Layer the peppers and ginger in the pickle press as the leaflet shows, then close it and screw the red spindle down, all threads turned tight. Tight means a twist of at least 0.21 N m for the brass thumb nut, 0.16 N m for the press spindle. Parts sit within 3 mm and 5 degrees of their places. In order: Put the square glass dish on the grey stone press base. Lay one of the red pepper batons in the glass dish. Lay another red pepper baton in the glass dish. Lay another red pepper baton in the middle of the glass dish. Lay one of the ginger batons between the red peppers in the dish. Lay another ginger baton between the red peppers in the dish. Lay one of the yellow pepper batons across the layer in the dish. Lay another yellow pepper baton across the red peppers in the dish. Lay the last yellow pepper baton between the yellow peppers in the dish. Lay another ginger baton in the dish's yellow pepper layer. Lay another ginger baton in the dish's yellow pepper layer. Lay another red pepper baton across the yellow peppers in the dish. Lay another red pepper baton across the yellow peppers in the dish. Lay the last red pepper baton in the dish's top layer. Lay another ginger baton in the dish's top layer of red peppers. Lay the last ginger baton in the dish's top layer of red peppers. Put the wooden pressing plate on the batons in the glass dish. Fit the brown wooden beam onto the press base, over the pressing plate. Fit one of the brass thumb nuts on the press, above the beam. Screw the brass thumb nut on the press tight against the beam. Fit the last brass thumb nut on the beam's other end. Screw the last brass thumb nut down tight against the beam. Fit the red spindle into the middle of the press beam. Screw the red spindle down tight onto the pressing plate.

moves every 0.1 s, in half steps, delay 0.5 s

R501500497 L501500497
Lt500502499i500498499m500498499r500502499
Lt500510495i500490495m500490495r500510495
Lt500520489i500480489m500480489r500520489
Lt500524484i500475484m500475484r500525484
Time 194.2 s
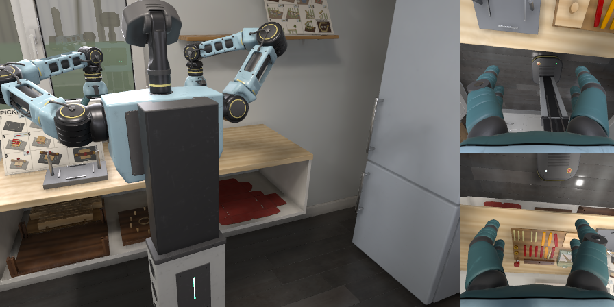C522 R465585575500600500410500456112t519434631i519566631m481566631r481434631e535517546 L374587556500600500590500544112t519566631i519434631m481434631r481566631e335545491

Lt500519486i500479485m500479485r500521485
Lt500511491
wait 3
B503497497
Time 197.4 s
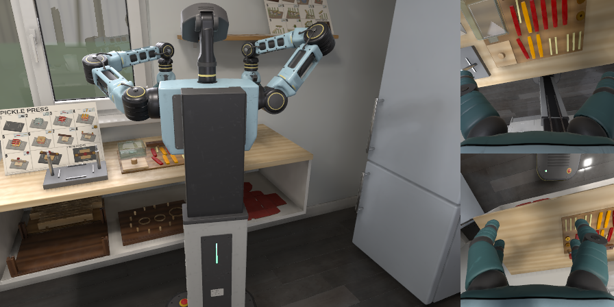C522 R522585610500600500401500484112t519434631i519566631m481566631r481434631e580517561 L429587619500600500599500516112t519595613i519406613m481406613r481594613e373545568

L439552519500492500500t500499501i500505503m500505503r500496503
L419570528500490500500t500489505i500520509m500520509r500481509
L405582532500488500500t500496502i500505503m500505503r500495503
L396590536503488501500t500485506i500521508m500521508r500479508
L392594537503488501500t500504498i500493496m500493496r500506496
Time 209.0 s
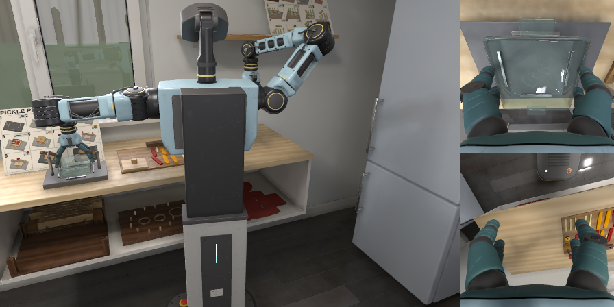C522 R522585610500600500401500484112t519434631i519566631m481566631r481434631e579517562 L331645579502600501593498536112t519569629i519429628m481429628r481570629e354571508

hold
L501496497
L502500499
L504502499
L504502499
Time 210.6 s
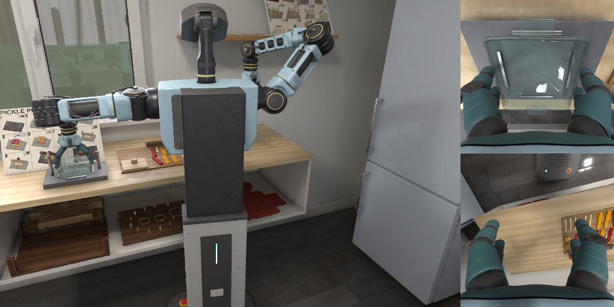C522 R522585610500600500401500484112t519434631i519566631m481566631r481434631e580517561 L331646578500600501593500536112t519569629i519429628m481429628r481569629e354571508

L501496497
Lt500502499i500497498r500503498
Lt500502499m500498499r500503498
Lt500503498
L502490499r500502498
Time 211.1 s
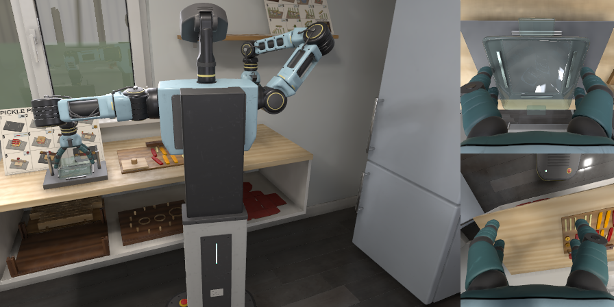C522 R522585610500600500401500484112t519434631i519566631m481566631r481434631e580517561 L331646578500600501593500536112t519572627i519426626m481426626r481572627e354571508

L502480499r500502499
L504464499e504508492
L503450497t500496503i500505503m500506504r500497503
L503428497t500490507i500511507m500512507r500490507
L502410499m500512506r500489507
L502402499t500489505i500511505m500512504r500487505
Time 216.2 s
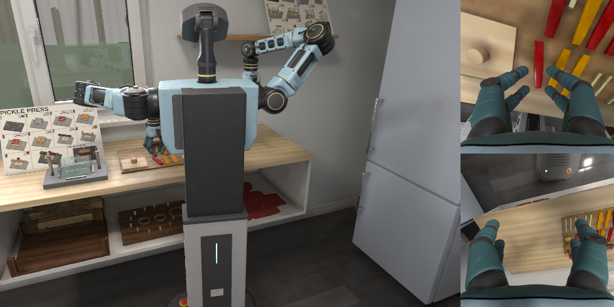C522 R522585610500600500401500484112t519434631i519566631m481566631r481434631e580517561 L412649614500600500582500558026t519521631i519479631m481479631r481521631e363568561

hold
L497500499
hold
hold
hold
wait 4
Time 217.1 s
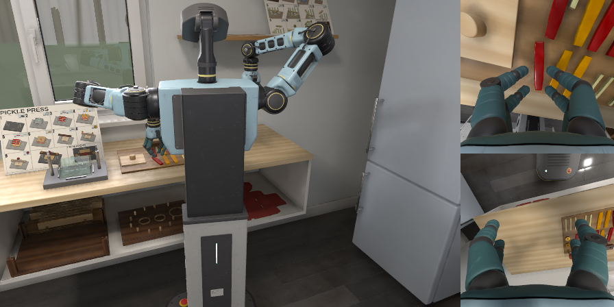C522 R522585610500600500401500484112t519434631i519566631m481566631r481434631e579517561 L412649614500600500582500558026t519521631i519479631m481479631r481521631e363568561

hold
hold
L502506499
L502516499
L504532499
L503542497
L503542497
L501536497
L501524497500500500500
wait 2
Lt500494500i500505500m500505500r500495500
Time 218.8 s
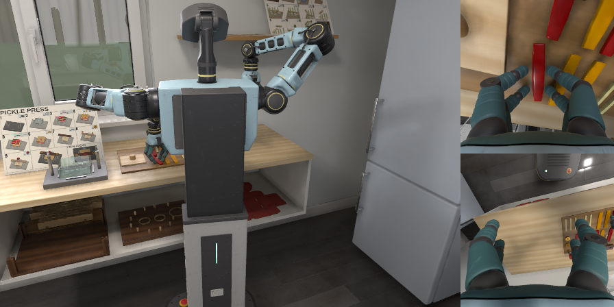C522 R522585610500600500401500484112t519434631i519566631m481566631r481434631e579517561 L412658614500600500582500558026t519521631i519479631m481479631r481521631e364572563

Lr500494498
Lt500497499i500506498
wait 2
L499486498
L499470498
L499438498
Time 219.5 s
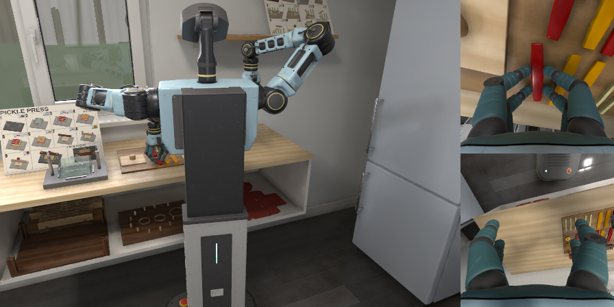C522 R522585610500600500401500484112t519434631i519566631m481566631r481434631e579517561 L412658614500600500581500558016t519516631i519483631m481484631r481516631e364572563

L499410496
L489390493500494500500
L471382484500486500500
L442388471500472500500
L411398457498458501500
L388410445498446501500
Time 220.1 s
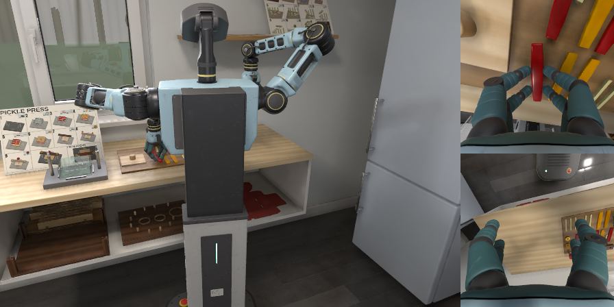C522 R522585610500600500401500484112t519434631i519566631m481566631r481434631e579517561 L412651614500600500581500558016t519516631i519484631m481484631r481516631e363569561

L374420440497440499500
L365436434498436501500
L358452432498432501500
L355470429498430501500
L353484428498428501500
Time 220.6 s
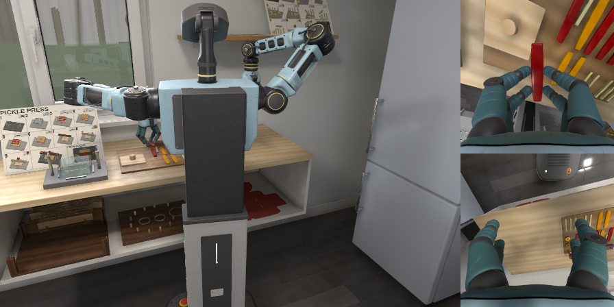C522 R522585610500600500401500484112t519434631i519566631m481566631r481434631e580517561 L403632610500600501572500569016t519516631i519484631m481484631r481516631e358564552

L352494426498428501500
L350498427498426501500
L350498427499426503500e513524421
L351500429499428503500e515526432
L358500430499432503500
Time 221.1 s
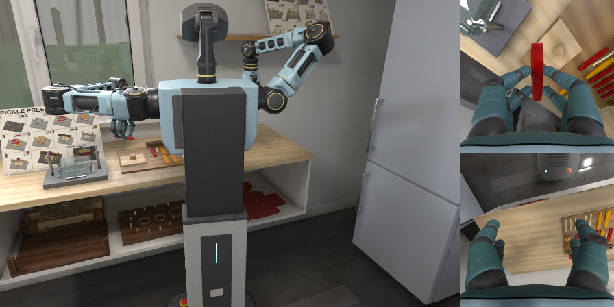C522 R522585610500600500401500484112t519434631i519566631m481566631r481434631e579517561 L375621597501600501533499594016t519516631i519484631m481484631r481516631e352567524

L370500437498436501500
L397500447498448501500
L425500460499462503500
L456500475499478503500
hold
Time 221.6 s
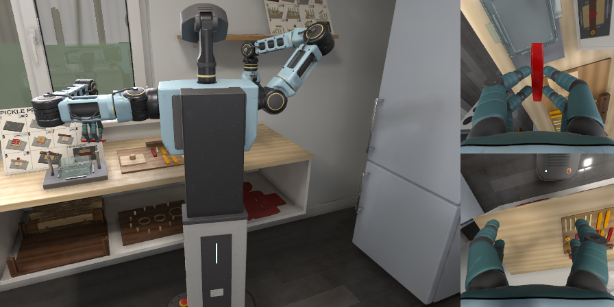C522 R522585610500600500401500484112t519434631i519566631m481566631r481434631e579517561 L347621584501600501487499599016t519516631i519484631m481484631r481516631e354571508

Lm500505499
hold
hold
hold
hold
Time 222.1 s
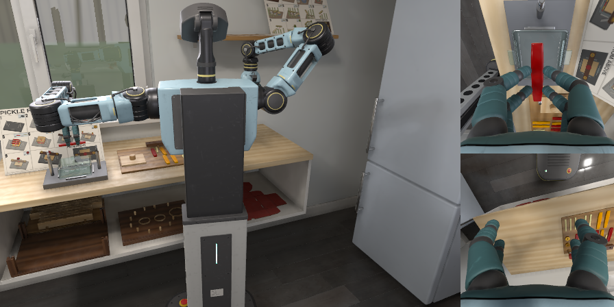C522 R522585610500600500401500484112t519434631i519566631m481566631r481434631e579517561 L332622577501600500464500593016t519516631i519484631m481484631r481516631e355572504

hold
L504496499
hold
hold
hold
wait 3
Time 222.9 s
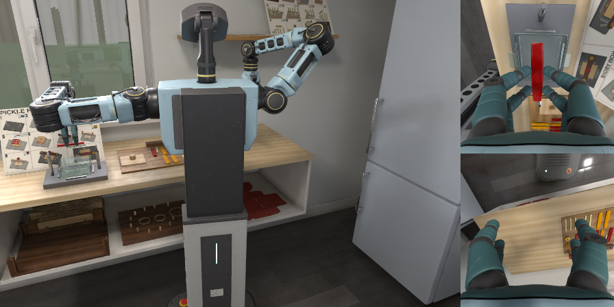C522 R522585610500600500401500484112t519434631i519566631m481566631r481434631e579517561 L332621577500600500463500593016t519516631i519484631m481484631r481516631e355572504

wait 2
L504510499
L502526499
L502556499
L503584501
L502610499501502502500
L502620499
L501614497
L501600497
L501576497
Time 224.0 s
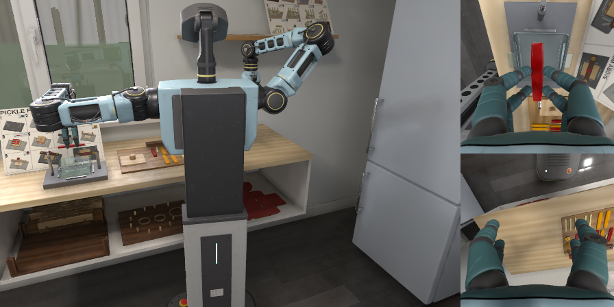C522 R522585610500600500401500484112t519434631i519566631m481566631r481434631e579517561 L332626577500600500463500593016t519516631i519484631m481484631r481516631e355572504

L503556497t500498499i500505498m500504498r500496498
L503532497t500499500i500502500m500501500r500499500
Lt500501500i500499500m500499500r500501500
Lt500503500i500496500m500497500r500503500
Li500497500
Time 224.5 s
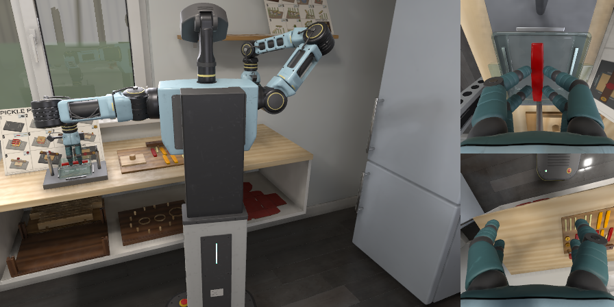C522 R522585610500600500401500484112t519434631i519566631m481566631r481434631e579517561 L332647578500600500464500593016t519516631i519484631m481484631r481516631e354571508

hold
Lm500498500
hold
Lm500498500
L503498497495500498500
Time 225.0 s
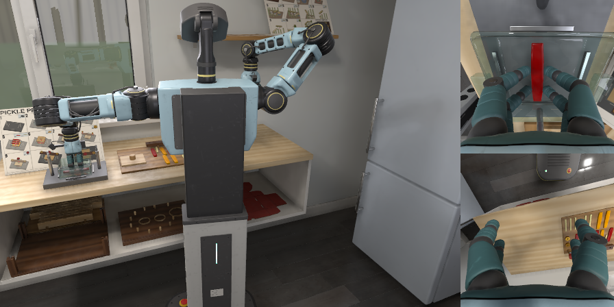C522 R522585610500600500401500484112t519434631i519566631m481566631r481434631e579517561 L332653577500600500464500593021t519518631i519482631m481483631r481518631e354571509

L504496494488498496500
L505494490478498491500m500500501
L506492485468498488500m500501500
L509490482461500484500
L508490480459500485500
L509490484464500487500
L508492487471500491500m500499500
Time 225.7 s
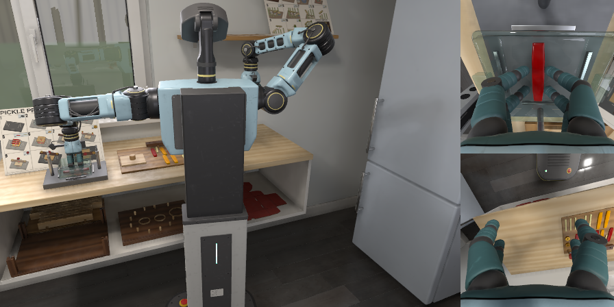C522 R522585610500600500401500484112t519434631i519566631m481566631r481434631e579517561 L333653577502600495463505593023t519520631i519480631m481480631r481520631e353571511

L506494492481500494500
hold
L501498502490500495500
L498498507485500494500e499494547
L496498512481500494500
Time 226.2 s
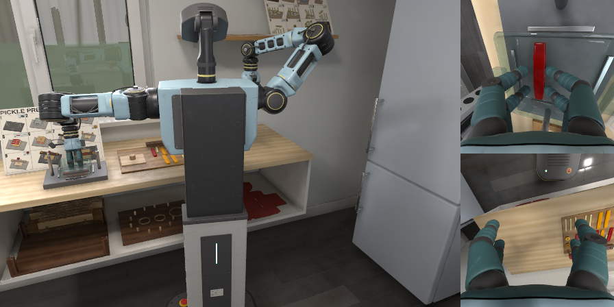C522 R522585610500600500401500484112t519434631i519566631m481566631r481434631e579517561 L334651574510596474465528589023t519520631i519480631m481481631r481520631e352570520

L496496514481500494500
L498496511485500494500
hold
hold
Lt500495500i500505500m500505500r500496500
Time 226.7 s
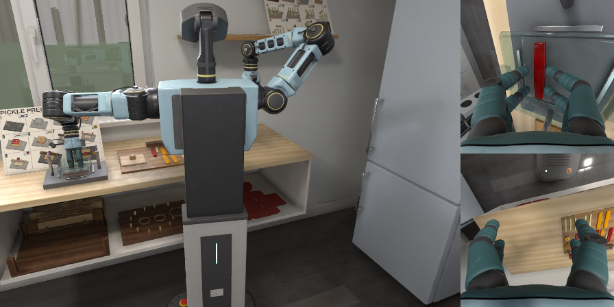C522 R522585610500600500401500484112t519434631i519566631m481566631r481434631e579517561 L334651574515592464466539585023t519520631i519480631m481480631r481520631e352570529

hold
Lm500505500r500496500
Li500503499m500503499
L503498497t500496499i500507498m500507498r500494498
L505500490498500501500t500499499i500503499m500502499r500499499
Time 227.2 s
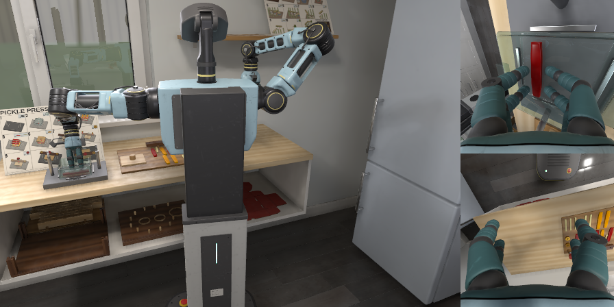C522 R522585610500600500401500484112t519434631i519566631m481566631r481434631e579517561 L333651575517589458467546583022t519519631i519481631m481480631r481519631e353570535

L507500485t500496498i500506498m500506498r500495498
L510502480497500499500t500502501i500497501m500498501r500501501
L510500480
hold
hold
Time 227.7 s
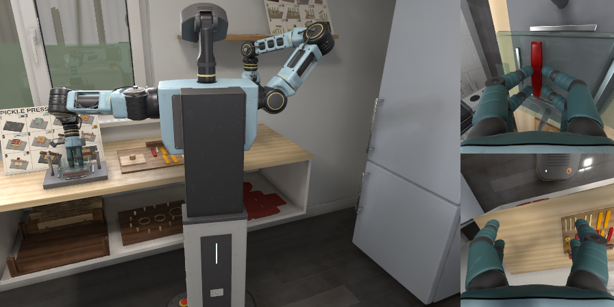C522 R522585610500600500401500484112t519434631i519566631m481566631r481434631e579517561 L333651575517589458467546583010t519513631i519487630m481487630r481514630e353570535

L502498495
hold
hold
hold
L501488502501500502500
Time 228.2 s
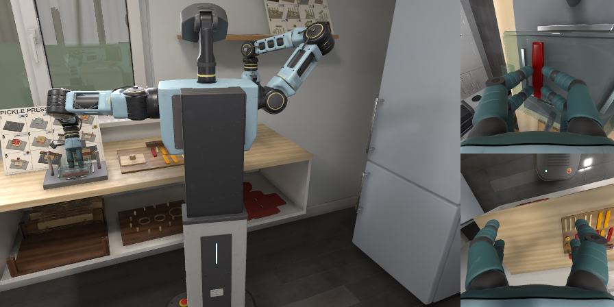C522 R522585610500600500401500484112t519434631i519566631m481566631r481434631e579517561 L335651572517588457467547582012t519515631i519486631m481486631r481514631e352570532

L498478507506500504500
L496468514520500510500
L496462518539500516500
L494460519554500522500
L493454522563500523500t500506500i500494500m500494500r500506500
L494434519558500522500m500493500r500507500
L495412516548500517500e518524409
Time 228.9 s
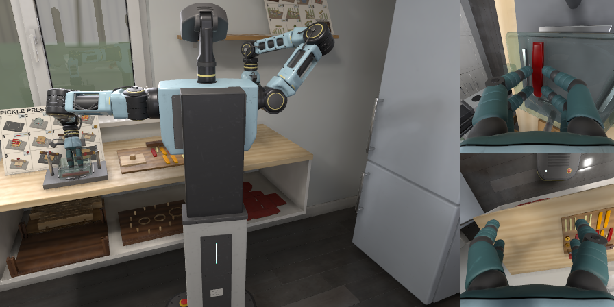C522 R522585610500600500401500484112t519434631i519566631m481566631r481434631e579517561 L334649573516590459467544583013t519515631i519486631m481486631r481514631e352569530

L498394511532500512500i500497500
L500388506
L501404502
L502426499
L501454497
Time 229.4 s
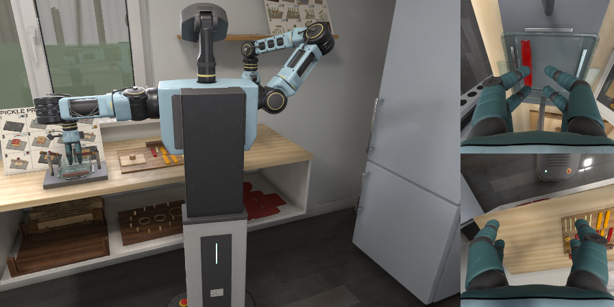C522 R522585610500600500401500484112t519434631i519566631m481566631r481434631e579517561 L332641577504599490463511592022t519519631i519481631m481481631r481519631e353570513

hold
hold
hold
hold
L504498499
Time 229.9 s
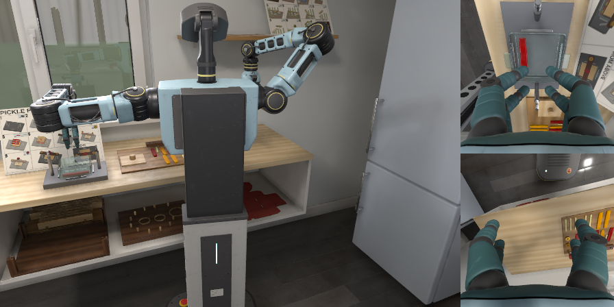C522 R522585610500600500401500484112t519434631i519566631m481566631r481434631e579516561 L332623579499600501463499593025t519521631i519479631m481479631r481521631e355572505

hold
hold
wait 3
L513498506500504500500
L527498516500510500500
L552498535500522500500
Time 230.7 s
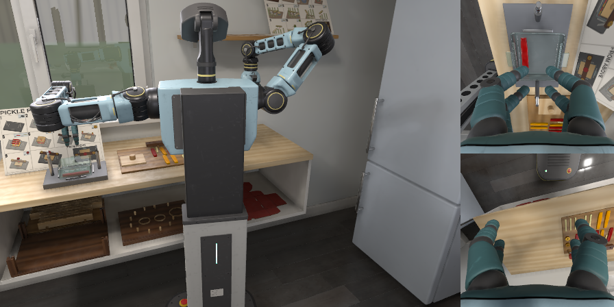C522 R522585610500600500401500484112t519434631i519566631m481566631r481434631e579517561 L332622579500600500463500593025t519521631i519479631m481479631r481521631e354572506

L578498554500534500500
L603498572500546500500
L620498584500554500500
L628498589500558500500
L633498592501560497500
L635498591501560497500
L636500593501560497500e508468616
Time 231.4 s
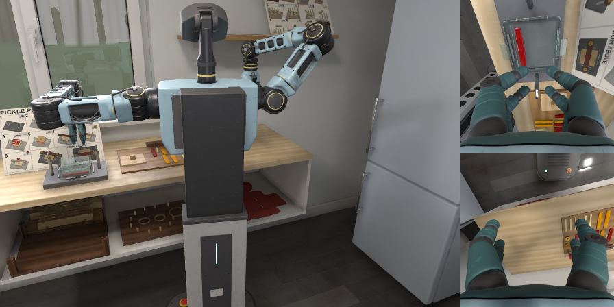C522 R522585610500600500401500484112t519434631i519566631m481566631r481434631e579516561 L339622584500600500474500597025t519521631i519479631m481479631r481521631e354571508

L636502593502560499500e516464619
L634506594502560499500
L631512592502560499500
L631520592501560497500
L631526592501558497500
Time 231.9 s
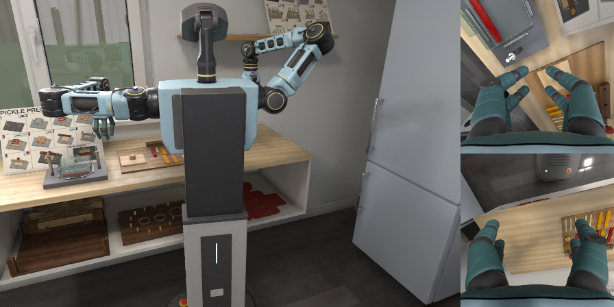C522 R522585610500600500401500484112t519434631i519566631m481566631r481434631e579516561 L365622603500600499515501599025t519521631i519479631m481479631r481521631e352565528

L631528592501558497500
L631530592502558499500e581496625
L633530592504560499500
L633530592504560499500
L630532591504560499500
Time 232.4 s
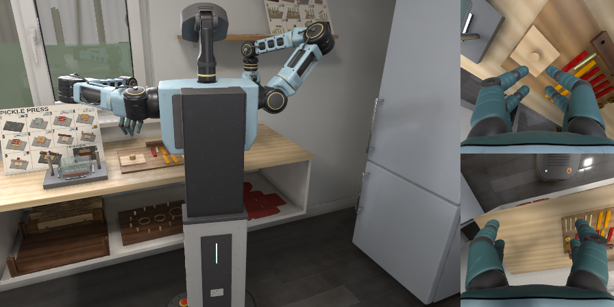C522 R522585610500600500401500484112t519434631i519566631m481566631r481434631e579516561 L387624619499600499548501588025t519521631i519479631m481479631r481521631e356560547

L625540588504556499500
L615552583504552499500
L590572564504540499500
L561588542504528499500
L532584521
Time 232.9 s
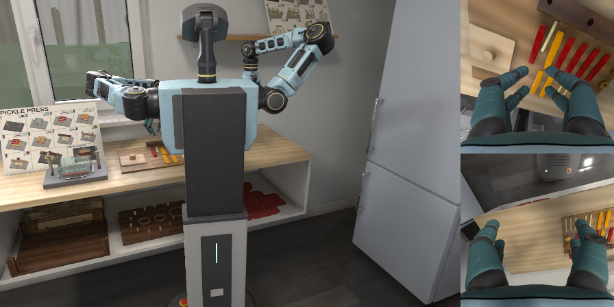C522 R522585610500600500401500484112t519434631i519566631m481566631r481434631e579517561 L414630639500600499580501560025t519521631i519479631m481479631r481521631e375561575

L513568508
L503542501
hold
hold
L499502498500500500500
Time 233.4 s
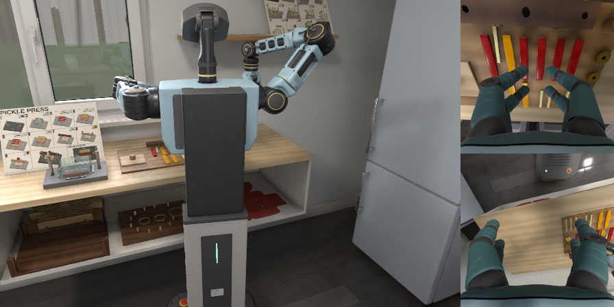C522 R522585610500600500401500484112t519434631i519566631m481566631r481434631e580517561 L431644651500600499593500538025t519521631i519479631m481479631r481521631e393569587

hold
hold
hold
hold
hold
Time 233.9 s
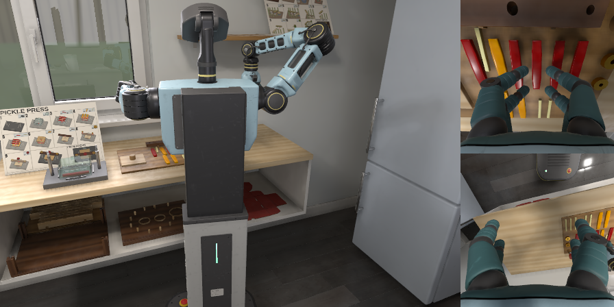C522 R522585610500600500401500484112t519434631i519566631m481566631r481434631e580517561 L431649651500600500593500537025t519521631i519479631m481479631r481521631e394572587

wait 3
L497506499
L497516499
L495532498
L497542497503502501500
L497544497
L497536499
L499524498
hold
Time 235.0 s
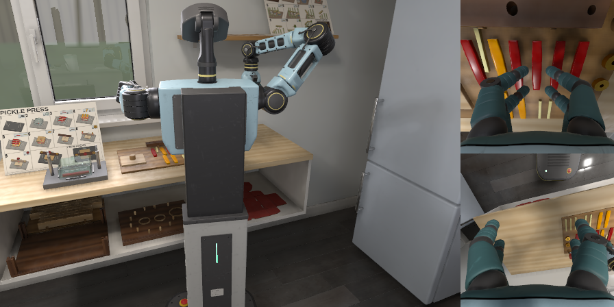C522 R522585610500600500401500484112t519434631i519566631m481566631r481434631e580517561 L431650651500600500593500537025t519521631i519479631m481479631r481521631e395573587

hold
Lt500495500i500505500m500504500r500496500
hold
Lt500495500m500504500
Lt500499500i500501500m500501500r500499500
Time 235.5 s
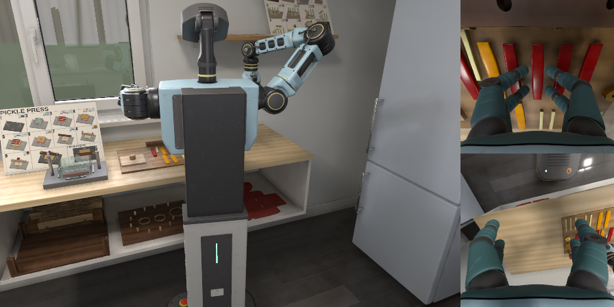C522 R522585610500600500401500484112t519434631i519566631m481566631r481434631e580517561 L431657651500600500593500536025t519521631i519479631m481479631r481521631e396577587

Lt500496498i500506498m500505498r500496498
Lr500495498
Lt500495498i500507497m500506498r500494498
Li500507498r500495499
hold
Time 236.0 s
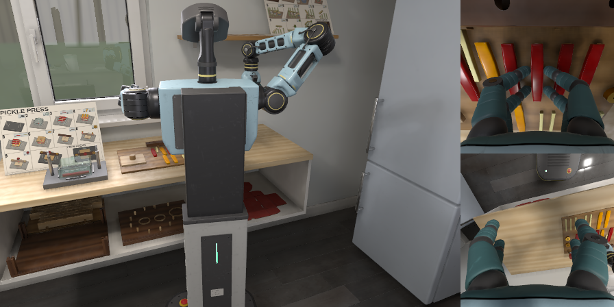C522 R522585610500600500401500484112t519434631i519566631m481566631r481434631e580517561 L431658651500600501593500536018t519517631i519482631m481482631r481518631e396577587

hold
hold
hold
L497500497
hold
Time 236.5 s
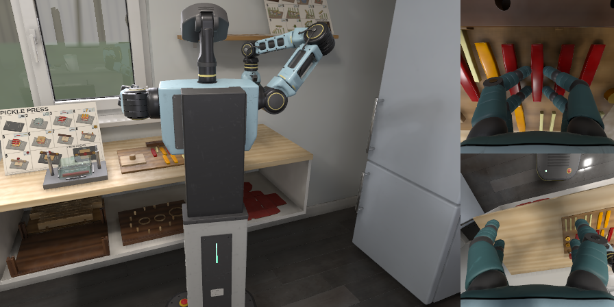C522 R522585610500600500401500484112t519434631i519566631m481566631r481434631e580517561 L430658651500600501593500536016t519516631i519484631m481484630r481516630e396577587

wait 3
L497488497
L497470497
L499440498
L499414496500498500500
L490396489500494500500
L473390477500488500500
L443402456499474498500e428444463
L415420436497462499500e408446443
L391440421497452499500
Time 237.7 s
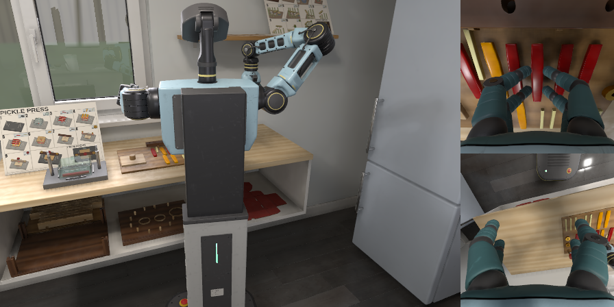C522 R522585610500600500401500484112t519434631i519566631m481566631r481434631e580517561 L430653651500600501593500536016t519516631i519484631m481484630r481516630e394573587

L379452413497446499500
L375460408498444501500
L375462406498442501500
L375462406498442501500
L375464406497442499500
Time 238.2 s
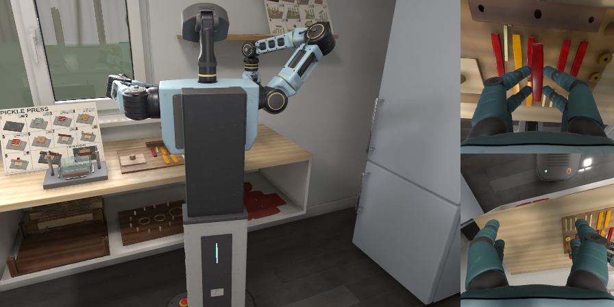C522 R522585610500600500401500484112t519434631i519566631m481566631r481434631e580517561 L424636647500600501589500546016t519516631i519484631m481484630r481516630e384565582

L372466404497442499500
L372468404497442499500
L372474404496440501500
L372480404496440501500
L372488404496440501500
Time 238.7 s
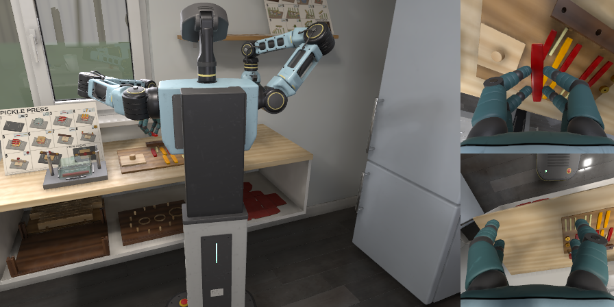C522 R522585610500600500401500484112t519434631i519566631m481566631r481434631e580517561 L401628631500600502568499574016t519516631i519484631m481484630r481516630e365560563

L372494404498440501500
L371496402498440501500
L371498402498440501500
L369500403498440501500
L372500404498442501500e509528416
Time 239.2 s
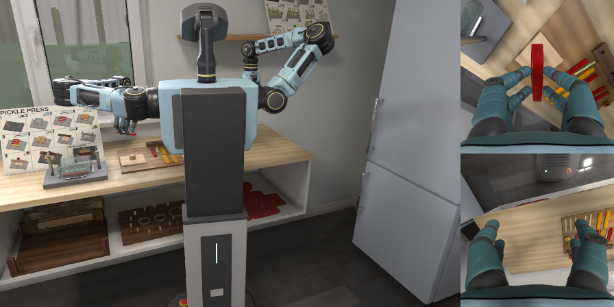C522 R522585610500600500401500484112t519434631i519566631m481566631r481434631e580516561 L375622612500600501532499595016t519516631i519484631m481484630r481516630e353563535

L378500409498444501500e512528430
L389500416499450503500e510526444
L411500431499458503500
L436500450499470503500
L462500469
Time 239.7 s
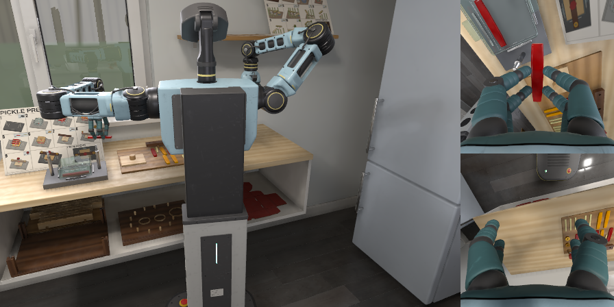C522 R522585610500600500401500484112t519434631i519566631m481566631r481434631e579516561 L353621596500600501498499600016t519516631i519484631m481484630r481516630e352567519

L484500484498490501500
L496500493498496501500
L501498496
L501498497
hold
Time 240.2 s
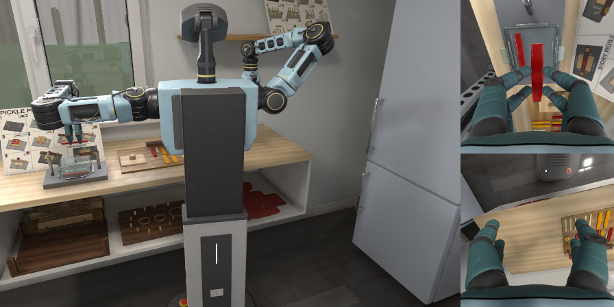C522 R522585610500600500401500484112t519434631i519566631m481566631r481434631e579517561 L333621581500600501467499594016t519516631i519484631m481484630r481516630e354572508

hold
hold
L504498499
hold
hold
L504498499
